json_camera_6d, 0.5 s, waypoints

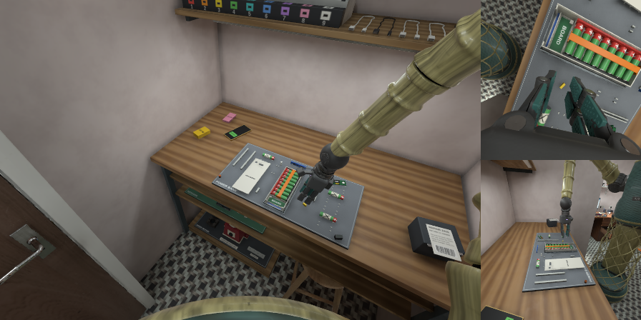R 258 138 879, -17 65 74, 41 -64 66, 28. Base. Camera 797, 0 -72 -69
{"arm": {"position": [0.258, 0.138, 0.879], "rotation": [-0.898, -0.413, 0.155, 0.406, -0.636, 0.657], "gripper": 0.028}, "base": [0.000, 0.000, 0.000]}

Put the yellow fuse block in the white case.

{"arm": {"position": [0.259, 0.140, 0.883], "rotation": [-0.957, -0.043, -0.287, -0.182, -0.681, 0.709], "gripper": 0.028}, "base": [0.000, 0.000, 0.000]}
